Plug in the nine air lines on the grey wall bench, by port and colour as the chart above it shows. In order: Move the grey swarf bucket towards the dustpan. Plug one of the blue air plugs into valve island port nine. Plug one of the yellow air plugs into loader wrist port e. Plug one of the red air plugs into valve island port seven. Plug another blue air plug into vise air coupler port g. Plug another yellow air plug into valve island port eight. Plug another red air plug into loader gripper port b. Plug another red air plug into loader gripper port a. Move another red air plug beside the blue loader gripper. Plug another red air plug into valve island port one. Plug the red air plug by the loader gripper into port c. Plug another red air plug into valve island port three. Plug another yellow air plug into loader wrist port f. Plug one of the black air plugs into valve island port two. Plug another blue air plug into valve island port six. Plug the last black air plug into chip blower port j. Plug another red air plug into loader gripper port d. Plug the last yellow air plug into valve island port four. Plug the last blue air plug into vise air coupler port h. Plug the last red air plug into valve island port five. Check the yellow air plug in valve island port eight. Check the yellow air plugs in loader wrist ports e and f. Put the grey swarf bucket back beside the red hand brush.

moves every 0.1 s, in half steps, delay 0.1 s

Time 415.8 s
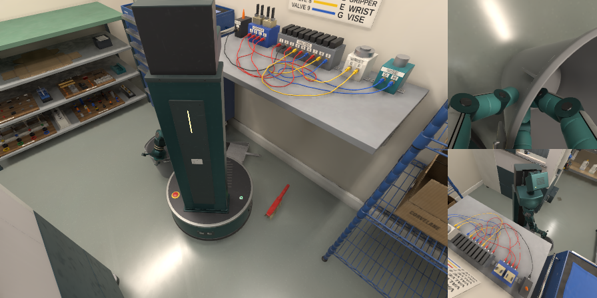C546 R381790505478594526527480594000t500487652i505503652m493504653e445693483

Ri468482469
hold
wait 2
R500486500
R500474500
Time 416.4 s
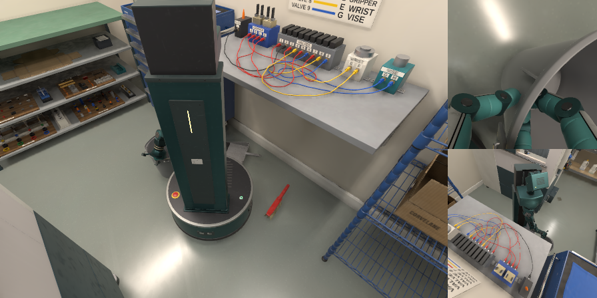C546 R381790505478594526527480594000t500488651i504502651m494503652e446693483

R498464499
R496460498500500500500t500527482
R493462497500498500500
R493470497
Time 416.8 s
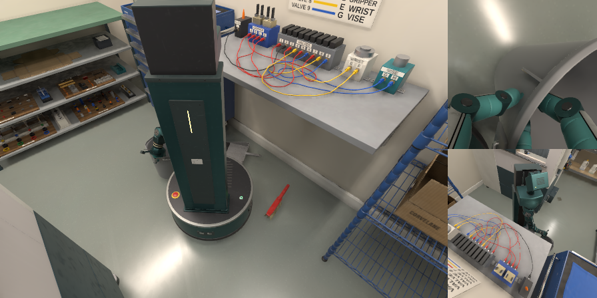C546 R380784505478594526527481594000t500489651i504502651m494503652e449694481

R492482499
hold
R497498501503498499500
R500498500
